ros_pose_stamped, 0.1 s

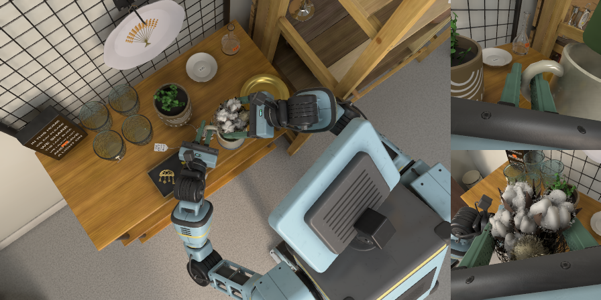R 553 100 313, 53 66 -53, 80 -60 3, 78. L 612 139 147, 64 -76 -15, -77 -64 -2, 14. Camera 325 281 1399, 15 -11 -98, -59 -81 0
right_pose: {position: {x: 0.5531, y: 0.0997, z: 0.3125}, orientation: {x: -0.780, y: -0.396, z: -0.440, w: 0.202}}
right_gripper: {position: 0.0777}
left_pose: {position: {x: 0.6116, y: 0.1393, z: 0.1469}, orientation: {x: 0.683, y: -0.326, z: 0.595, w: 0.270}}
left_gripper: {position: 0.0138}

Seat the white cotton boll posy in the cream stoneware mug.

right_pose: {position: {x: 0.5561, y: 0.0947, z: 0.3131}, orientation: {x: -0.781, y: -0.394, z: -0.441, w: 0.201}}
right_gripper: {position: 0.0760}
left_pose: {position: {x: 0.6132, y: 0.1370, z: 0.1469}, orientation: {x: 0.684, y: -0.324, z: 0.594, w: 0.272}}
left_gripper: {position: 0.0001}
